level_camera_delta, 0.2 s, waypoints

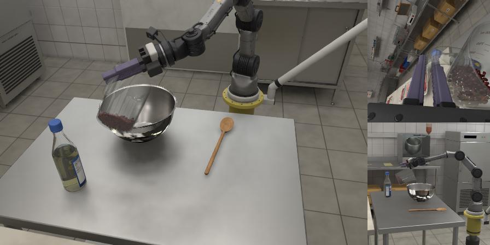R -203 390 720, -92 25 -29, 12 90 42, 10. Camera 704, -2 60 80, 100 3 0

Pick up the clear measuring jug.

R481496535483508505490
